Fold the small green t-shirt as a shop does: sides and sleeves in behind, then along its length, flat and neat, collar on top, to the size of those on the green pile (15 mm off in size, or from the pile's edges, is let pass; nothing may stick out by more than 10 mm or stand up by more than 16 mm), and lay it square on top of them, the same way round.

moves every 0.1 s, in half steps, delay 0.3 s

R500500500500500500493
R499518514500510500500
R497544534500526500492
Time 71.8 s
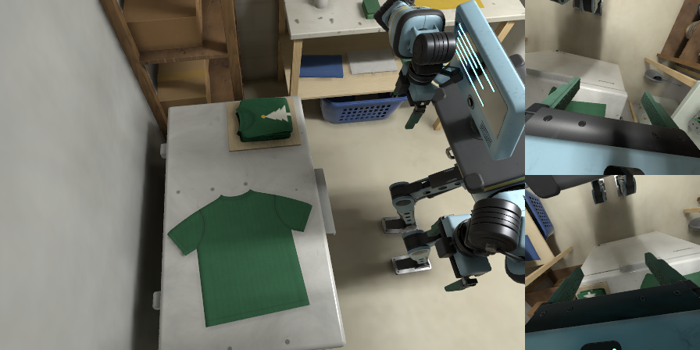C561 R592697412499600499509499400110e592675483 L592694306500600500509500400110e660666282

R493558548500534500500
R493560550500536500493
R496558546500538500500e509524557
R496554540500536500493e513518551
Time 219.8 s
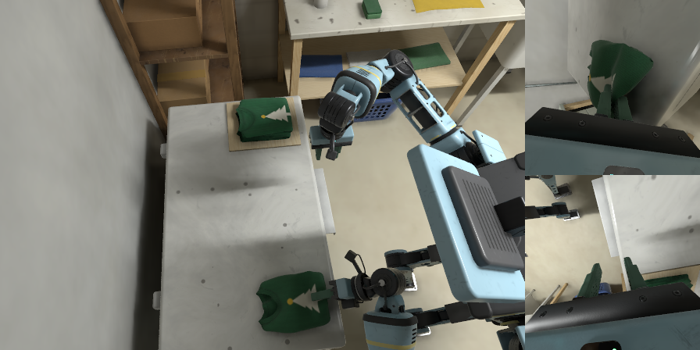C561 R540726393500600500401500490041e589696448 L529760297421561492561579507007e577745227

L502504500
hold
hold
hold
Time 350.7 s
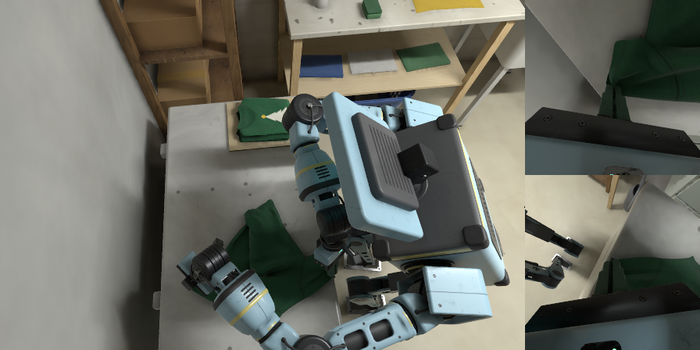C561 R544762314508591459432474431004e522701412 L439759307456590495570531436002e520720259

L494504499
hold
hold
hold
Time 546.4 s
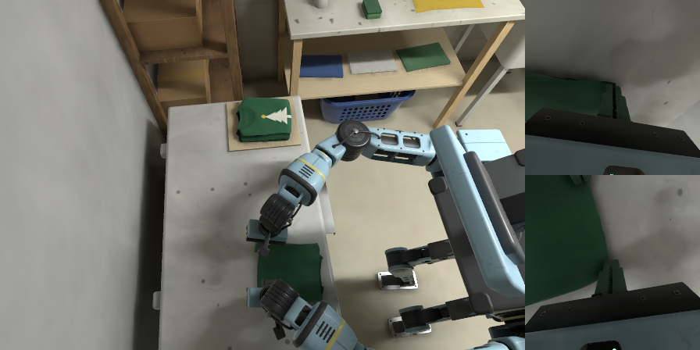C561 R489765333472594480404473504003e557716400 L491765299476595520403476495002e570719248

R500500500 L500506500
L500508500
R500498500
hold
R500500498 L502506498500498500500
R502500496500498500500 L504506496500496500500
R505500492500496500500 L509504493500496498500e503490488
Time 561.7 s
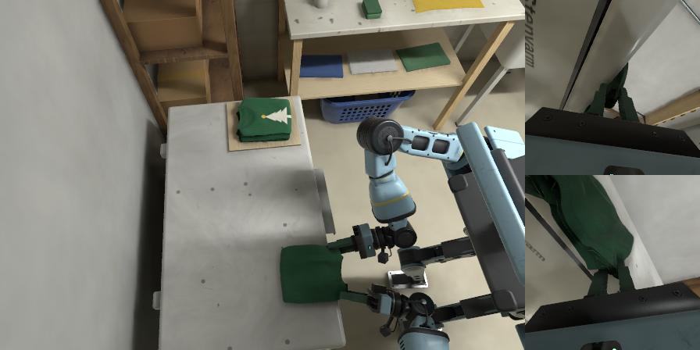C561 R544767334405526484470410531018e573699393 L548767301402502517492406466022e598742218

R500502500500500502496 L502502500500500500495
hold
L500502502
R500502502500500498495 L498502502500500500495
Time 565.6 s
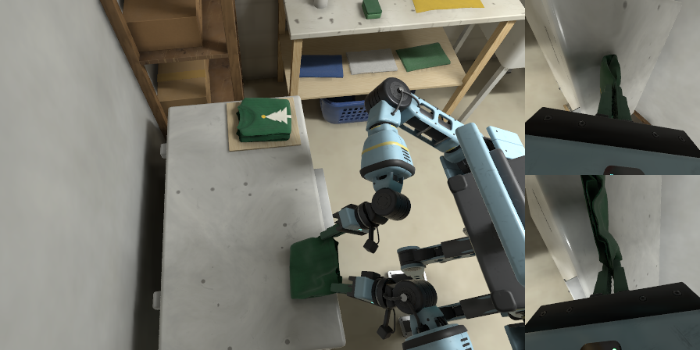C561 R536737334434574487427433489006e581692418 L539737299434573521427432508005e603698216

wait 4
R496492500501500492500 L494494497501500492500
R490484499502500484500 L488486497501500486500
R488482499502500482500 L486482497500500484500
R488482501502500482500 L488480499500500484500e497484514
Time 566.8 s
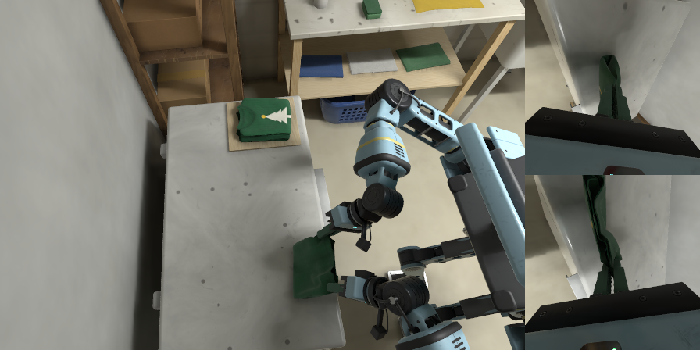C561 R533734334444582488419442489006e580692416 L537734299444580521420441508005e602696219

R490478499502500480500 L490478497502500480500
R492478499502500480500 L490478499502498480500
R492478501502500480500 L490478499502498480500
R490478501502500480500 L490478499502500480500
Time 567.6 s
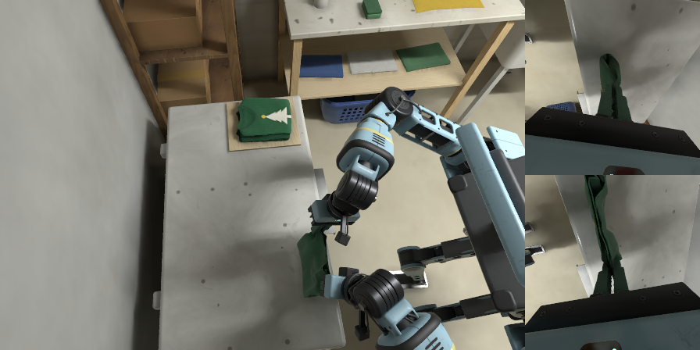C561 R529724334470595490406469487006e579690407 L532724298470592524406467506005e597693228

R494480499502500482500 L494480499502500480500
R496478502502500480500 L494480499500500480500
R496478502502500480500 L496480500500500480500
R494478499504500482500 L496480500502500482500
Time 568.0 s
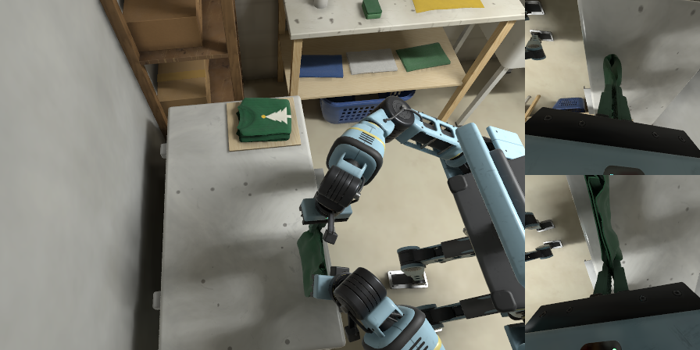C561 R527719333486599492402485486006e578689398 L531719298485595526402483506005e594692236

R496478500504500482500 L494480497502498482500
R498482498502500482500 L496480498500498482500
R500492500502500484500e513494431 L498482500500500484500
R500490502501500490500e518488433 L500484500501500486500
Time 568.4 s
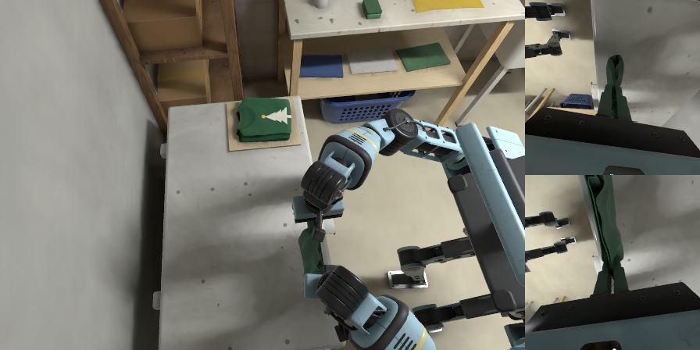C561 R526714334501600494401500486006e578688386 L530714298499596527400498506005e591691246

R498486500e516492457 L500490500501500490500
hold
R500500502
L500502500
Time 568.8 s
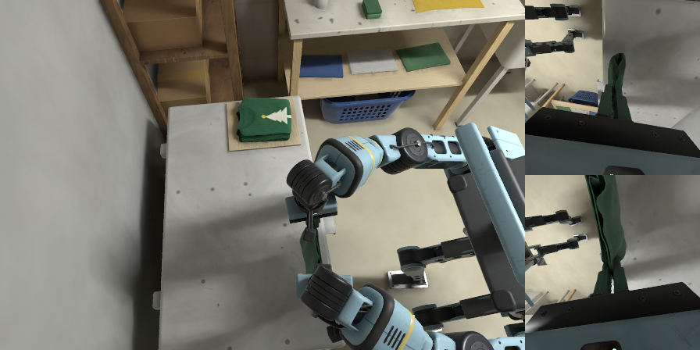C561 R526712334512599495402511486006e581687371 L529710298511595528401510505005e589690259

hold
hold
hold
hold
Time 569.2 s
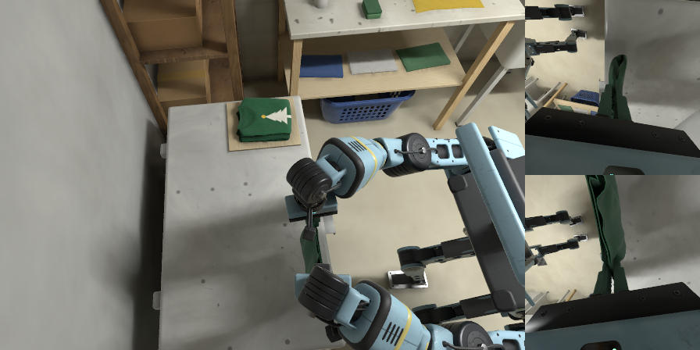C561 R526711333512599495402511486006e582687370 L529710298513595528401512505005e589690262

R492502499499500506500 L492502499499500508500
R482504498499500512500 L484502498499500514500
R478504498499502514500 L480500498498500518500
R478508498499502514500 L478502498498500518500
R478510498498500516500 L478504496498500518500
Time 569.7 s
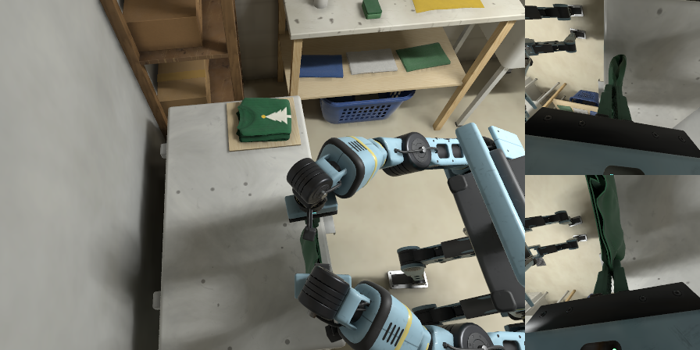C561 R525711333510599495401509486006e582686371 L528710298511595528401509505005e589690261

R478512498498500516500 L476508498498500520500e507494471
R478512498498500516500 L476510498500500518500
R478516498499500514500 L476512498500500516500
R474522498499500512500 L470524497499500514500
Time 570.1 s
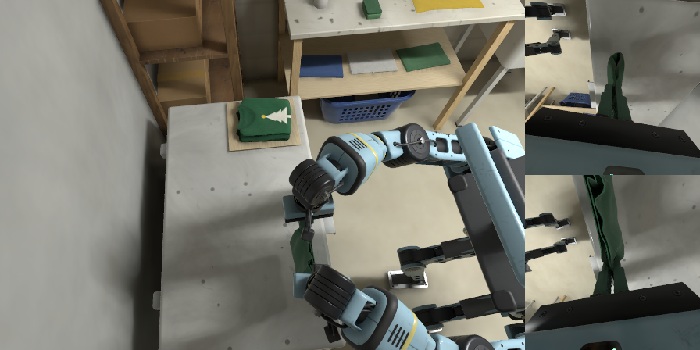C561 R520712333498600494401498487006e581685376 L524711297498596526400496505005e590690256

R472530497499500512500 L468534497499500514500
R474534499499500512500 L472542497499500514500
R476538500499500512500 L478544496499500514500
R484538498499500514500 L490544499498500516500
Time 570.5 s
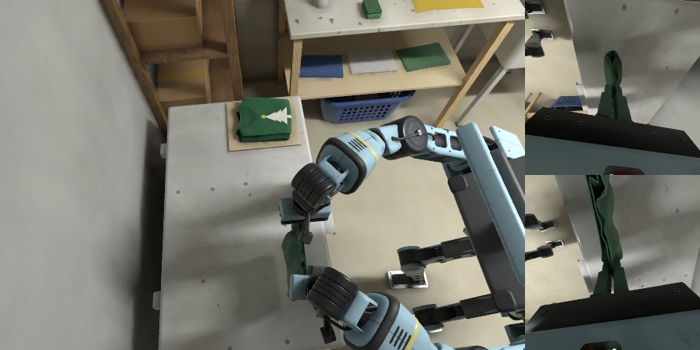C561 R515716332488599493402487487006e580685381 L518714296485596526402484505005e590690251

R490538499499500514500 L500542500498500518500e511510449
R502536500498500516500 L510540501498500520500
R510538501498500518500 L518538504498500520500
R514536501498500518500 L522536504498500520500
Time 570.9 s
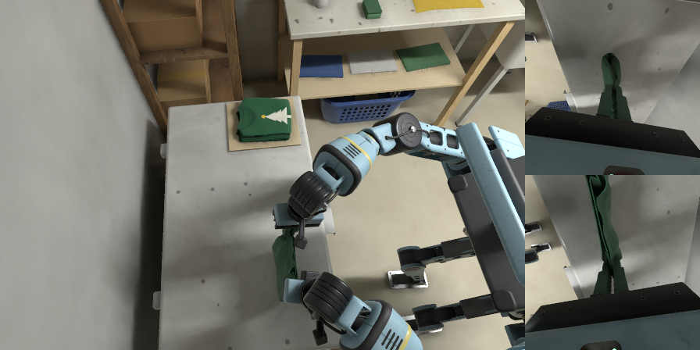C561 R510724332478597492404477487006e579686386 L513724296475594524404473506005e590695244

R516534502498500518500 L524532504498502522500
R520528502498500520500e504500545 L528530503498502522500
R522524502496500520500e500510544 L532526503500500520500
R524522502496500518500e500512540 L534524503500500520500
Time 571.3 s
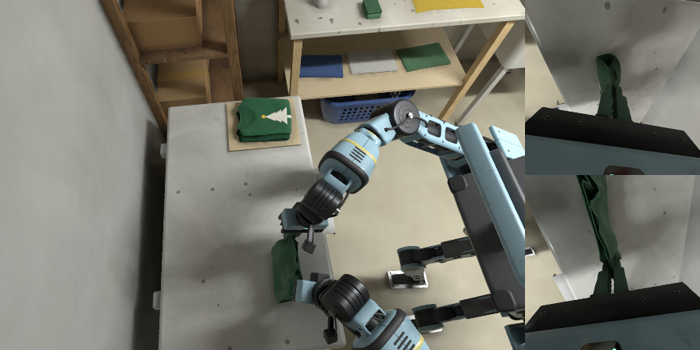C561 R511733332466594491407465487006e579685396 L516733297461589522409459506005e593697233

R526520502498500518500e501514536 L536524503498500522500
R528520503500500520500e499518534 L536524503498500522500e519496474
R530520503498500520500e497520530 L534526505498500522500
R528518503498500520500e497522528 L532526505498500522500
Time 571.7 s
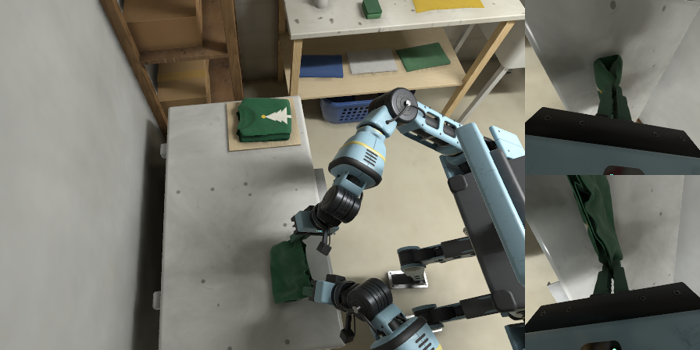C561 R516739332453587489413452488006e580687406 L523739297447582522417444507005e598698224

R528520503498500520500e498518522 L532528503498500522500
R526520502498500520500e501508514 L532528503498500522500
R526520502498500520500e501502506 L532526503498500522500
R524522502498502518500 L530526503498500522500
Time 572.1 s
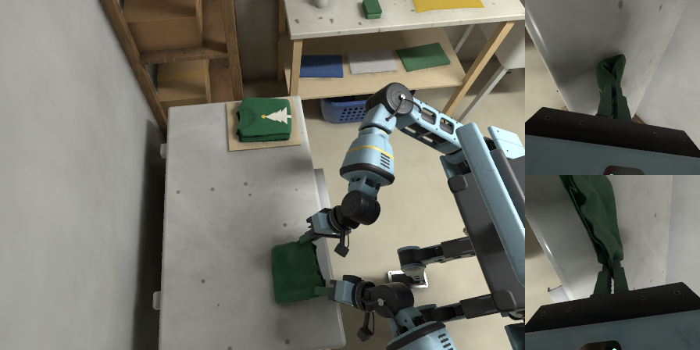C561 R522743333440579488422439488006e580691413 L530745298433572520428431508005e601698219

R522522502498502518500 L528526503498500520500
R524522502500500518500 L526526502498500520500
R524522504500500518500 L526524502498500522500
R524522502498500520500 L522522504498500522500
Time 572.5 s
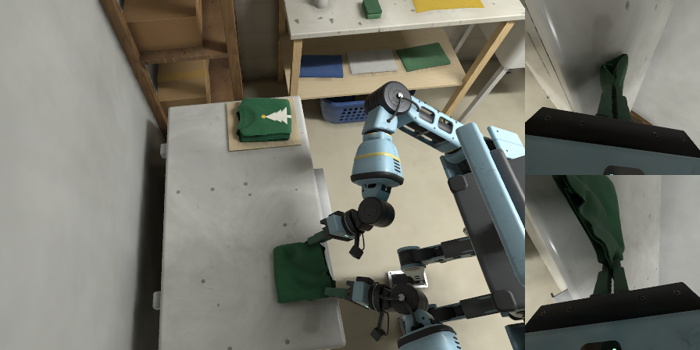C561 R528747333429569487432428490006e580692415 L537751299422560519441420509005e601703216

R522522502498500520500 L520520504498500522500
R522520502498500518500 L516516502498500522500e487524509
R522522502498500518500 L514516501498500520500
R522522502498500516500 L514516501498500520500
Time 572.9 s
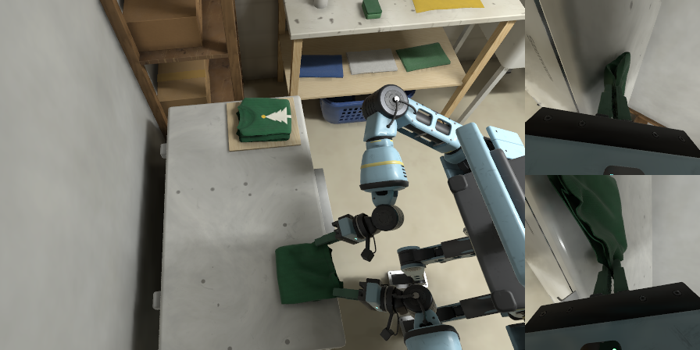C561 R534752334420558486443419491006e578695415 L543756300414547518454412511005e599710216

R522522500498500516500 L512516501498500520500
R522522500498500516500 L512516501498500520500
R520524502501500514500e488518475 L512514501498500520500
R520522502501500514500e488520475 L512516501498500520500
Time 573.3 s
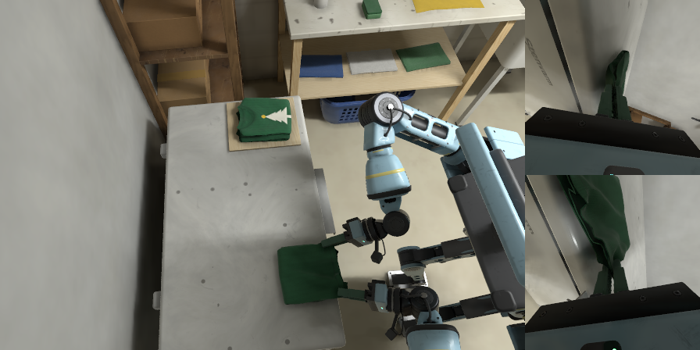C561 R539757334413547485454412492006e576699412 L546760300407533518469406512005e597716218

R520524502499500514500e488524475 L512518501498500518500
R518524502499500512500e491522471 L512518503498498516500
R514522501499500512500e494508463 L512516503498498516500
R508512501e497496474 L508510501499500510500
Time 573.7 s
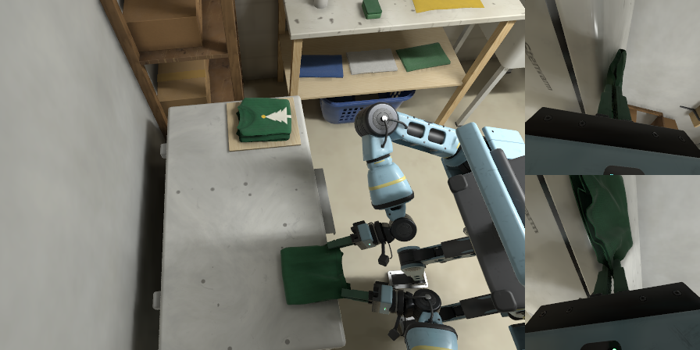C561 R543762334408537485464407493006e573704407 L549763300403519517483402514005e594723220

hold
R500502500
R500504500 L500502500500500500500
L500500500
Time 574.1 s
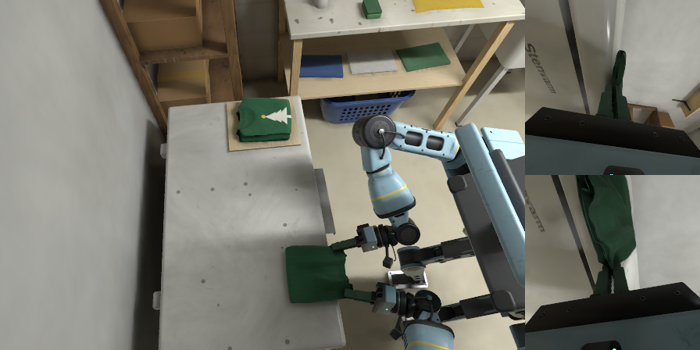C561 R546766334406529484471404494006e572706401 L551766301402509517494401515005e593728223

hold
hold
R500500500500500500519 L500500500500500500520
hold
hold
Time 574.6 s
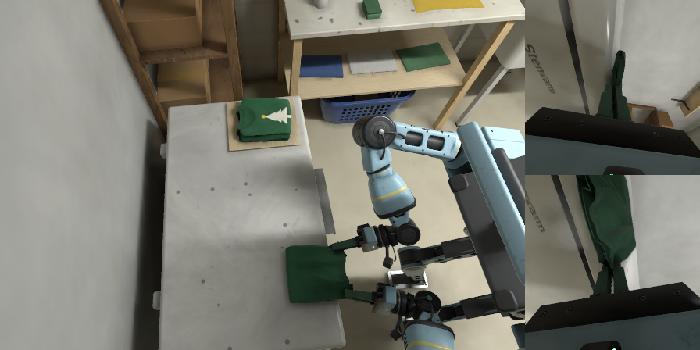C561 R547766334406529484471404494006e572706401 L551767301402509517494401515005e593729223

hold
hold
hold
hold
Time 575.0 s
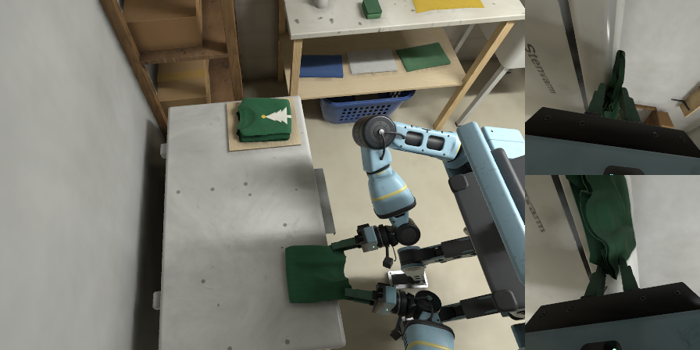C561 R547766334406529484471404494025e572706401 L551767301402509517494401515025e593729223

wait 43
R500502500500500500521 L500502500500500500521
R500504500 L500504500
R500508500500500500537e501498488 L500508502500500500533
R500510500e502494484 L500510502
R500510500500500500520e499498490 L500508500500500500518
R500506500e499496494 L500506500
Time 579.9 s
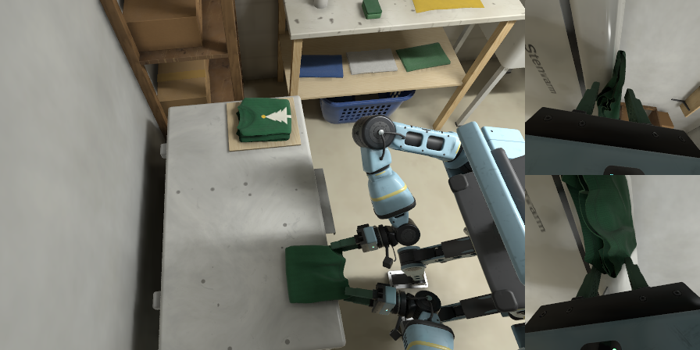C561 R546767335406529484471404494051e572706401 L551767301402509517494401515053e593729223

R502506500e501498488 L502508500
R506504501e501500492 L506506501
R512500501e500500496 L508498501
R518498502e498504498 L516496502
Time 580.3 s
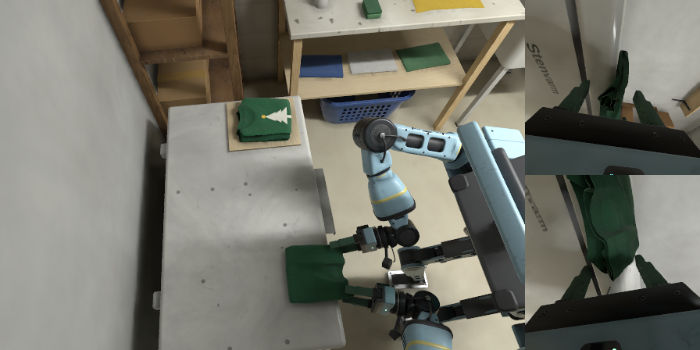C561 R547769334406529484471404494078e572705398 L551769301402509517494401515078e593730224

R524500502e497508492 L522500500e504516496
R530500503 L524500502e507526495
R530502503 L526502502e504526496
R524500502 L520500502e504522496
